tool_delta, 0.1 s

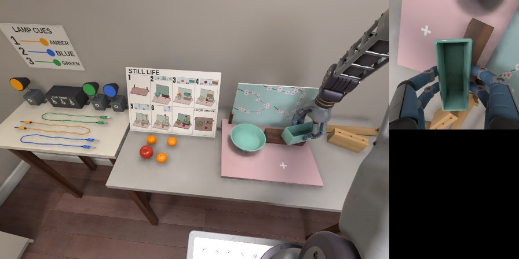R 452 581 480, 0 100 0, -26 1 96, 51, tips 18 -33 147, 18 34 147, -18 34 147, -18 -33 147. Base. Camera 703, 0 77 64, 100 0 0

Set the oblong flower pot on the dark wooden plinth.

R514518501500500520485t500513497i500479495m500480495r500521495 B500500500
